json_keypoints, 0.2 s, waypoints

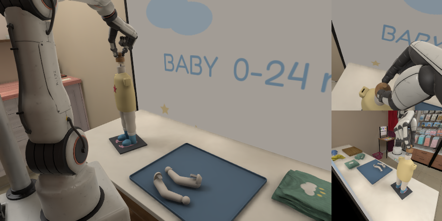R 442 481 494, -9 40 -91, 99 11 -5, 6, tips 21 47 176, 22 85 178, 9 64 89, -14 60 80, -31 59 72. Base. Camera 40 -557 618, 49 79 -37, 84 -55 -6
{"arm": {"points": [452.4, 432.6, 603.2, 429.1, 479.3, 494.4, 455.0, 482.1, 493.2], "thumb": [21.3, 46.9, 176.2], "index": [22.5, 84.7, 178.1], "middle": [9.1, 63.8, 89.0], "ring": [-14.1, 60.1, 79.9], "little": [-31.3, 59.2, 72.3]}, "base": [0.0, 0.0, 0.000]}

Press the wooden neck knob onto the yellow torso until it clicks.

{"arm": {"points": [452.1, 433.2, 602.5, 432.1, 480.2, 493.5, 452.0, 482.2, 492.5], "thumb": [22.1, 58.9, 173.1], "index": [24.1, 73.6, 174.4], "middle": [8.9, 63.6, 89.2], "ring": [-14.3, 60.5, 79.8], "little": [-30.3, 59.2, 72.5]}, "base": [-0.2, -0.1, 0.000]}
